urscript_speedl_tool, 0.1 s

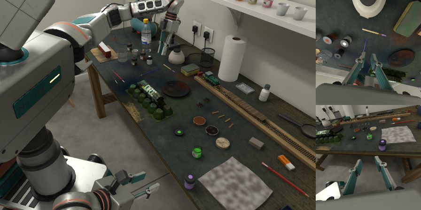R -31 631 388, 57 53 62, 74 0 -67, 47. L 27 582 1193, -23 95 -20, 62 -1 -78, 20. Camera 706, 0 64 77, 100 0 0

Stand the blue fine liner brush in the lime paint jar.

speedl(in_tool([0.000, 0.000, 0.000, 0.00, 0.00, 0.00]), a=5) # right
rq_move(172) # right
speedl(in_tool([0.036, -0.013, 0.089, 0.00, 0.00, 0.00]), a=5) # left
rq_move(219) # left
